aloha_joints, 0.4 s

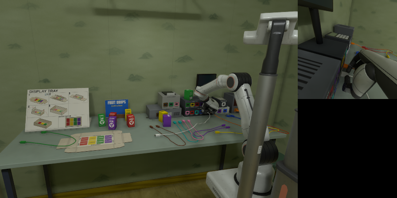R joints 0 29 87 -69 65 113, 768 -143 852, 42 -5 -91, -7 -100 2, 2, tips 22 49 154, 26 81 157, 9 64 89, -14 61 79, -31 59 72. Torso joints 344. Base. Camera -563 670 1391, 94 -21 -27, -21 -98 1
[-0.006, 0.507, 1.524, -1.203, 1.126, 1.974, 0.01, 0.022, 0.049, 0.154, 0.026, 0.081, 0.157, 0.009, 0.064, 0.089, -0.014, 0.061, 0.079, -0.031, 0.059, 0.072, 0.344, 0.000, 0.000, 0.000]

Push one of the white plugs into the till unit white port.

[-0.034, 0.537, 1.522, -1.322, 1.163, 2.026, 0.00, 0.028, 0.075, 0.141, 0.031, 0.056, 0.140, 0.009, 0.064, 0.089, -0.014, 0.062, 0.078, -0.031, 0.060, 0.072, 0.344, 0.000, 0.000, 0.000]
